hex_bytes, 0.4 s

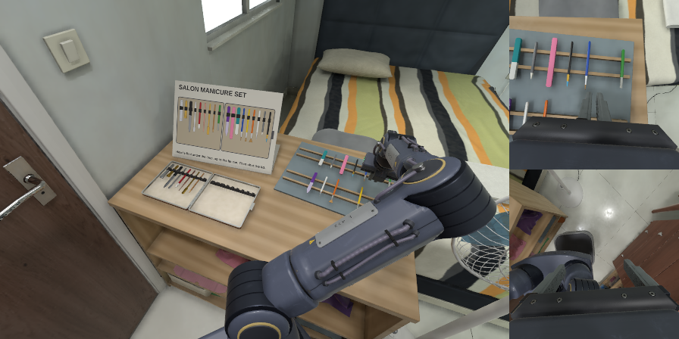R 349 338 -218, 0 100 0, 39 0 -92, 110. L 410 594 567, 18 91 38, 89 1 -45, 8. Base. Head 67 44. Camera 659, 0 70 72, 100 0 0

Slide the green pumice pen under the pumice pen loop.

80080080080080080000093BA888D37F7817817EAE800800800800800
